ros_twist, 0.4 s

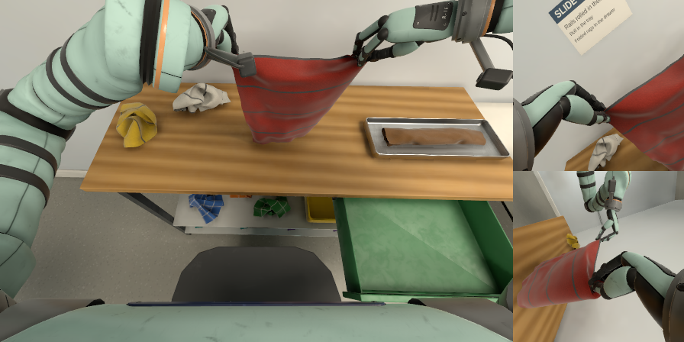R 461 -188 1139, 46 24 -85, 7 95 31, 0, tips 11 39 102, 19 40 103, 3 45 105. L 472 41 1139, 41 -22 -89, -90 3 -43, 0, tips 13 -31 106, 18 -42 106, 4 -37 105. Base. Head 0 55. Camera 125 -1 1355, 47 0 -88, 0 -100 0

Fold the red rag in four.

right_twist: {linear: {x: 0.000, y: 0.000, z: 0.003}, angular: {x: 0.03, y: 0.03, z: -0.04}}
right_gripper: {position: 0.000}
right_thumb: {thumb_x: 0.000, thumb_y: 0.000, thumb_z: 0.000}
right_index: {index_x: 0.000, index_y: 0.000, index_z: 0.000}
right_middle: {middle_x: 0.000, middle_y: 0.000, middle_z: 0.000}
left_twist: {linear: {x: 0.000, y: 0.000, z: 0.003}, angular: {x: 0.00, y: 0.00, z: 0.00}}
left_gripper: {position: 0.000}
left_thumb: {thumb_x: 0.000, thumb_y: 0.000, thumb_z: 0.000}
left_index: {index_x: 0.000, index_y: 0.000, index_z: 0.000}
left_middle: {middle_x: 0.000, middle_y: 0.000, middle_z: 0.000}
cmd_vel: {linear: {x: 0.000, y: 0.000}, angular: {z: 0.000}}
head: {pan: 0.00, tilt: 0.00}
